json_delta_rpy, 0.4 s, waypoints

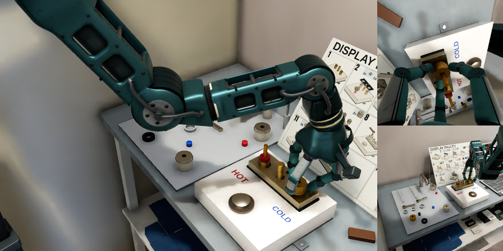R 434 -281 89, -16 20 -97, -57 78 26, 34, tips 0 -26 152, 25 14 153, -18 11 154. Base. Camera -131 -602 693, 52 61 -59, 74 -67 -4

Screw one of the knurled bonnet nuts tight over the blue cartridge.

{"arm": {"position": {"x": -1.9, "y": -1.4, "z": -0.7}, "rotation": {"roll": 0.1, "pitch": 0.2, "yaw": -42.5}, "grip": 0.09, "thumb": {"thumb_x": 0.0, "thumb_y": 14.5, "thumb_z": -6.1}, "index": {"index_x": -20.6, "index_y": -12.3, "index_z": -10.4}, "middle": {"middle_x": 18.9, "middle_y": -11.2, "middle_z": -11.4}}, "base": {"forward": -0.1, "left": 0.0, "turn_left": 0.0}}
